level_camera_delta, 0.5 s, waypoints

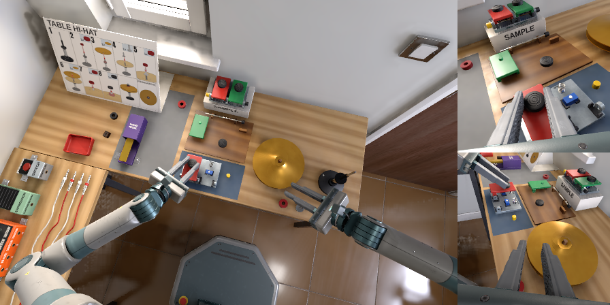R 218 897 128, -61 60 51, 64 0 77, 26. L -129 984 242, 45 58 68, 83 1 -56, 34. Base. Camera 1051, 1 96 28, 100 -1 0

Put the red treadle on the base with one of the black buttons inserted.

R500500500 L499509500500500499466 B500500500
